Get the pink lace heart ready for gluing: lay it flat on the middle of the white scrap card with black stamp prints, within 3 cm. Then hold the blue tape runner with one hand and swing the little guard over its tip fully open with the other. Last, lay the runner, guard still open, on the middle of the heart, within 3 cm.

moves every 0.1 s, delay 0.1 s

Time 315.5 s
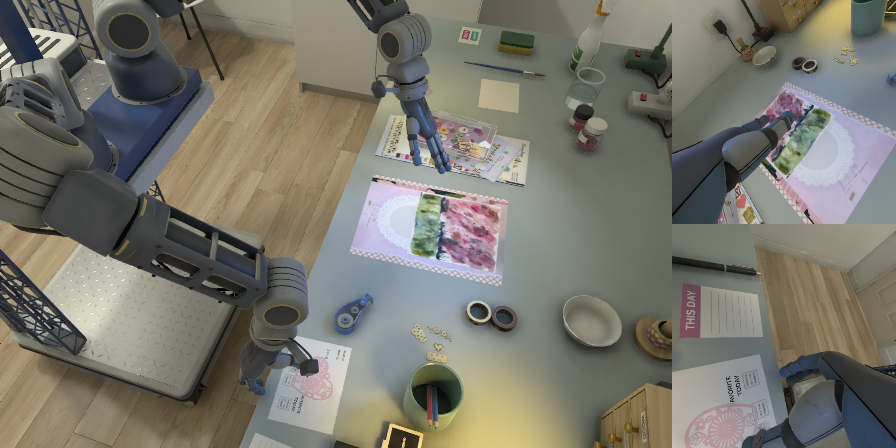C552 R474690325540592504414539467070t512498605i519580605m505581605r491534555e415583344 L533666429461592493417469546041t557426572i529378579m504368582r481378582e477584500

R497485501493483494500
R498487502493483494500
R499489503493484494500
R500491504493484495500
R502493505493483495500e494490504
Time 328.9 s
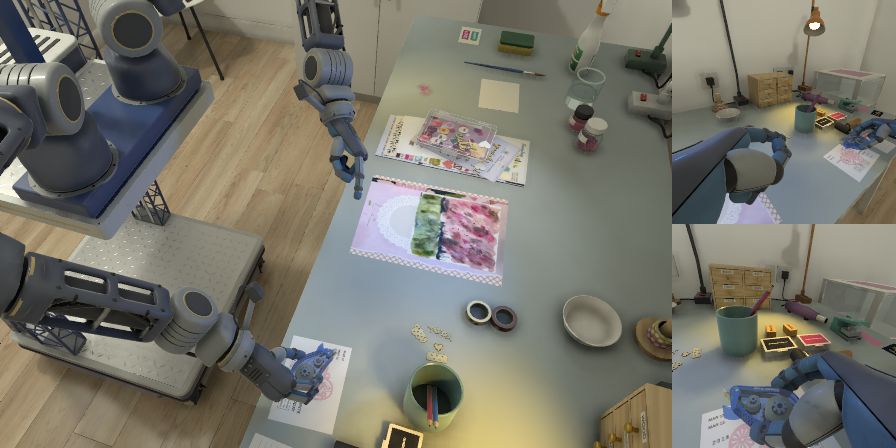C552 R486686325558574532548500412036t513510605i520558605m505560605r491537547e387596330 L498658400459564436416500554000t528434579i525408602m505466554r492468549e475587512

hold
hold
hold
R499506500
R499514500
R499519501
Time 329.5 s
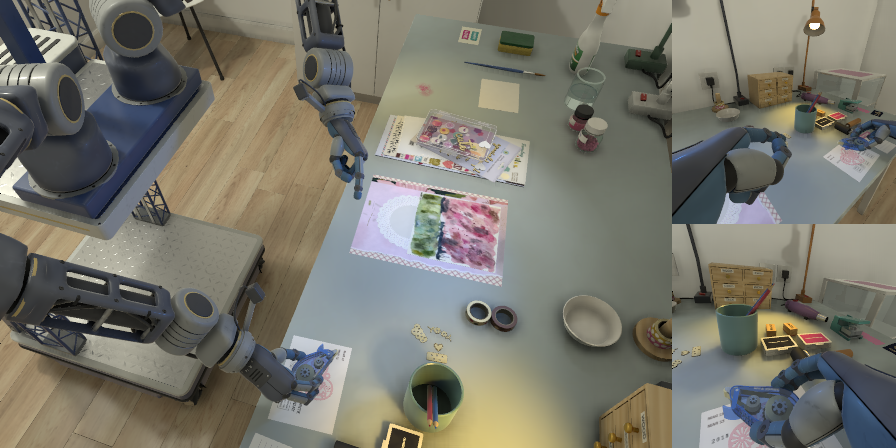C552 R486689325558574532548500412036t513510605i520558605m505560605r491537547e387599329 L498658400459564436416500554000t528434579i525408602m505466554r492468549e475587512

R500518501
R500514500
R499509500
R499506501
R499505500
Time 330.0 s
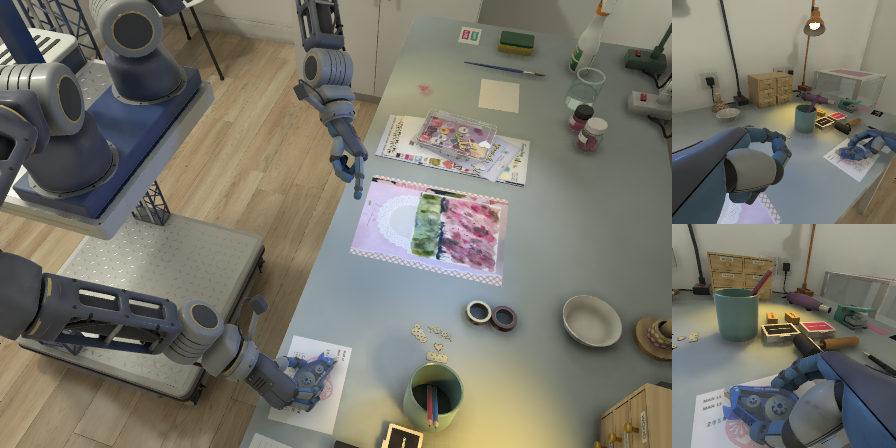C552 R486696325558574532548500413036t513510605i520558605m505560605r491537547e388606328 L498658400459564436416500554000t528434579i524408602m505466554r492468549e475587512

hold
hold
hold
Rt500517497i499492498m500492497
Rt501500500i500499500m500499500
Rt500498500i500502500m500502500
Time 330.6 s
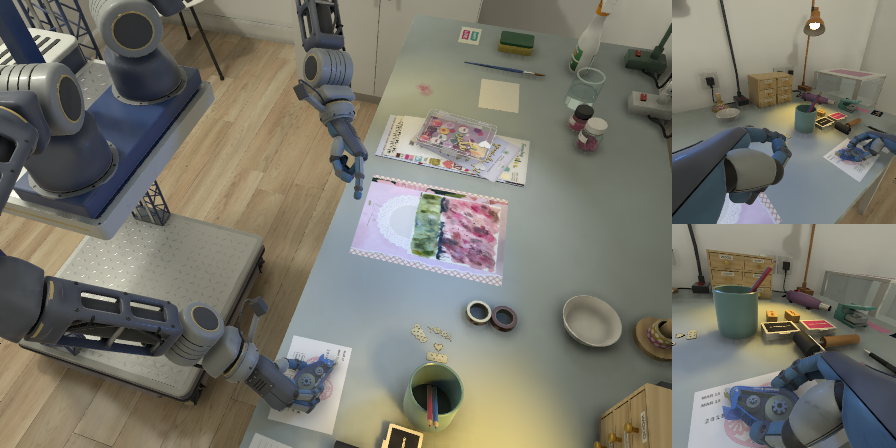C552 R486697325558575532548500412037t513509604i520558605m505560605r491537547e388606328 L498658400459564436416500554000t528434579i525408602m505466554r492468549e475587512

Rt500497500i500504500m500504500
Rt500493500i500514500m500511500r500499502
Rt500489500i500519500m500519500r500499504
Rt500494500i499515500m500515500r500499504
Rt499499500i499507500m500510500r500499505
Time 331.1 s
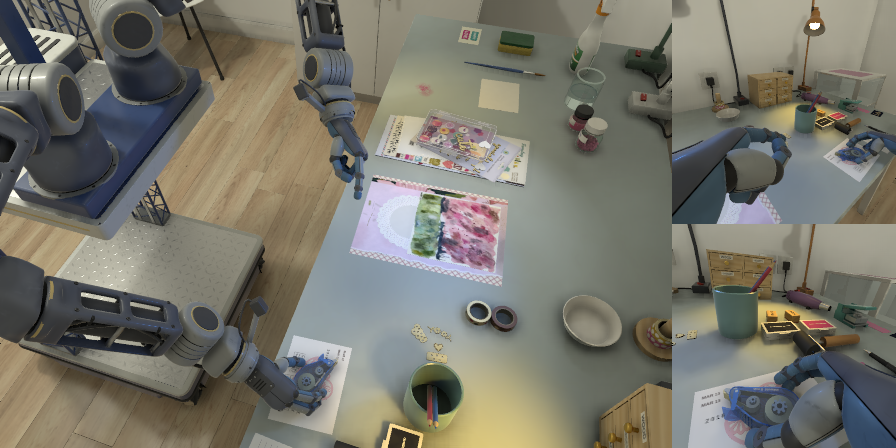C552 R486697325558574532548500412062t513499605i521574606m505575606r491536550e388606328 L498658400459564436416500554000t528434579i525408602m505466554r492468549e475587512

Rm500501500r500499504
Rm500498500r500499504
Rt500501500
Rt500501500
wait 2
R495492498
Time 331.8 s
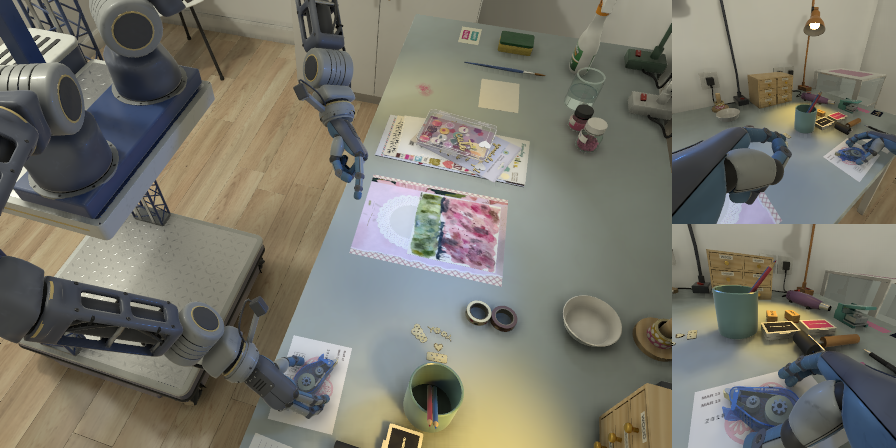C552 R486697325558574532548500412064t513501605i520577606m505578605r491534555e388606328 L498658400459564436416500554000t528434579i525408602m505466554r492468549e475587512

R490484495
R487479494
R486476494
R485468493
R484460492
